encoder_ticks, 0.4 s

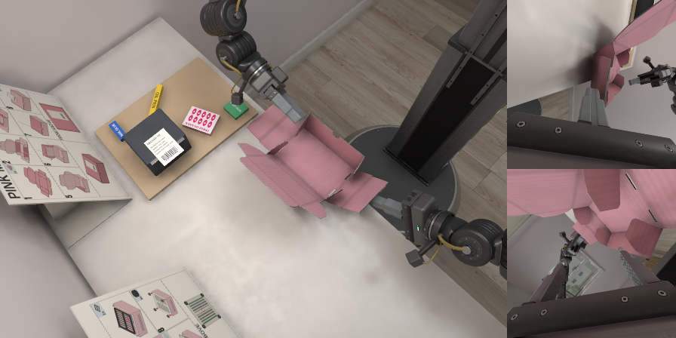R joints 29 49 -61 83 -46 37 135, 401 -200 122, -5 94 -33, -50 -31 -81, 91. L joints 40 38 -95 91 -9 7 115, 400 63 57, 12 -85 -51, -13 -53 84, 0. Torso joints 930. Base. Camera 742 107 864, -22 -34 -91, -74 67 -7
2381,2602,1350,2991,1526,2471,3580,91,2503,2476,964,3083,1950,2133,3355,0,930,0,0,2048

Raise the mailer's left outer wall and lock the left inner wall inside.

2365,2520,1420,2814,1385,2568,3926,104,2507,2463,950,3071,1969,2149,3361,0,930,0,0,2048
